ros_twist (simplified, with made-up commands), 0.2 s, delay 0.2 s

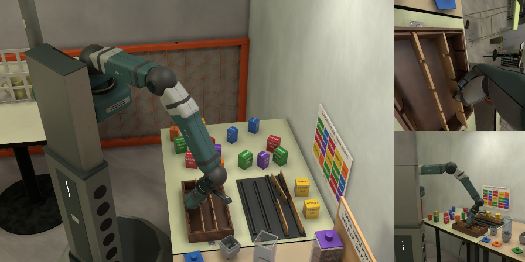R 106 -462 51, 57 29 -77, -79 46 -41, 0, tips 18 40 124, 21 57 126, 4 51 124. Base. Camera -827 -1346 1356, 58 55 -60, 68 -73 -2

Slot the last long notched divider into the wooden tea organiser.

twist: {linear: {x: 0.000, y: 0.000, z: 0.000}, angular: {x: 0.00, y: 0.00, z: 0.00}}
gripper: {position: 0.010}
thumb: {thumb_x: 0.002, thumb_y: -0.019, thumb_z: 0.001}
index: {index_x: 0.000, index_y: 0.019, index_z: 0.000}
middle: {middle_x: 0.000, middle_y: 0.016, middle_z: 0.001}
cmd_vel: {linear: {x: 0.000, y: 0.000}, angular: {z: 0.00}}
